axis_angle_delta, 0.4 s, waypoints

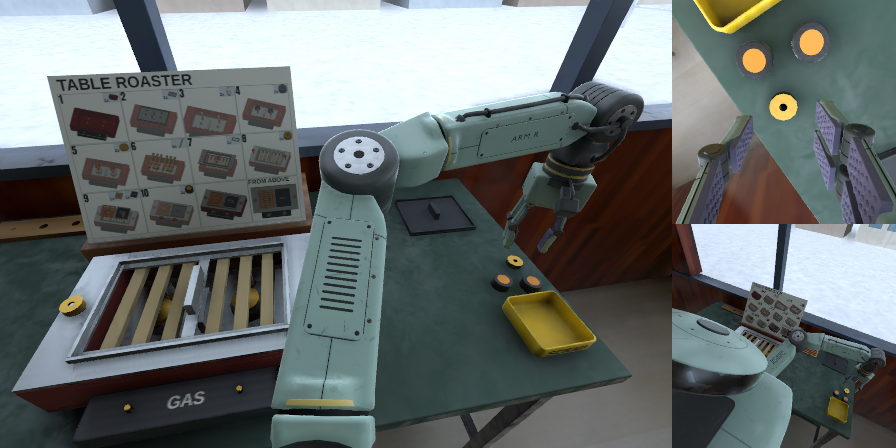R 590 -453 77, -2 0 -100, 51 86 -1, 50. Base. Camera 240 -14 477, 75 -13 -65, -17 -99 0

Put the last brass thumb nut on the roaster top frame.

position: -0.1 -0.1 -4.9; rotation: -0.16 -0.71 0.68 0.8
base: 0.0 0.0 0.0
